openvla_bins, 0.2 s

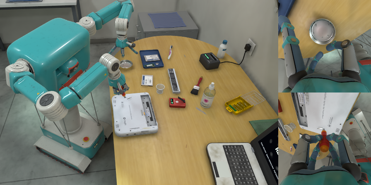R -92 -14 1141, 16 52 84, -90 -28 34, 17, tips 0 -16 122, 14 0 122, 0 15 122, -16 0 122. L -107 -242 1452, -3 72 69, 15 69 -71, 16, tips 0 14 111, 93 0 111, 0 -15 111, -93 0 111. Base. Camera 1674, 3 -72 -69

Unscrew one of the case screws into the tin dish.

121 137 123 159 162 160 4 128 128 128 128 128 128 128 128 128 128 128 128 128 129 127 128 130 130 31 128 128 128 128 128 128 128 128 128 128 128 128 128 128 128
